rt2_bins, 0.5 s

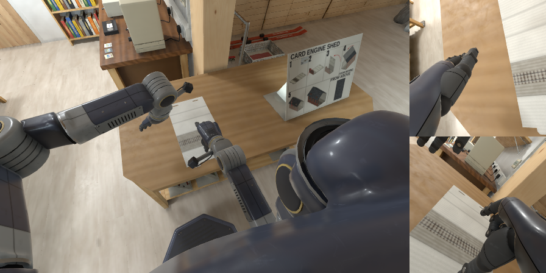R 429 -187 874, 41 -3 -91, 91 -7 41, 72, tips 15 -12 123, 15 105 124, 6 44 75, -9 40 66, -21 39 59. L 454 -59 933, -36 -2 -93, -88 -31 35, 29, tips 55 -104 74, 26 -141 100, 5 -153 102, -17 -145 97, -39 -122 85. Base. Camera 95 -32 1448, 48 -24 -84, -45 -89 0

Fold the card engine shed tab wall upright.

0 128 128 128 128 128 128 64 128 128 128 128 128 128 128 128 128 128 128 128 128 128 128 117 123 117 94 160 32 178 128 128 128 128 128 128 128 128 128 128 128 128 128 128 128 128 128 128
